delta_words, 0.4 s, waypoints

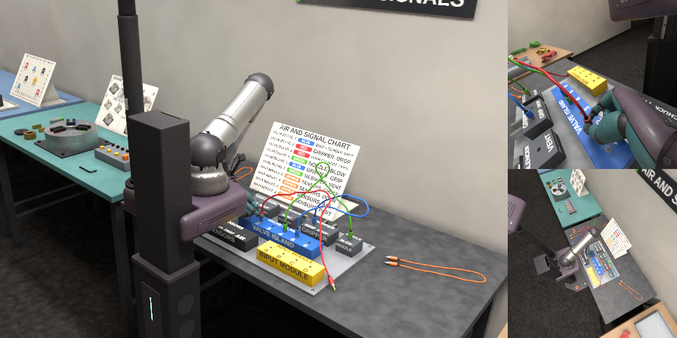R 39 841 1538, 77 63 -9, -11 0 -99, 1, tips 16 36 124, 16 59 126, 7 45 63, -10 43 56, -22 42 51. Base. Camera 1726, 1 40 92, 100 -2 0

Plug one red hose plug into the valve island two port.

R right 1 down 15 away 3 tipaway 0 close 1t504533484i507466481m500500501r500500500l500500500 B500500500
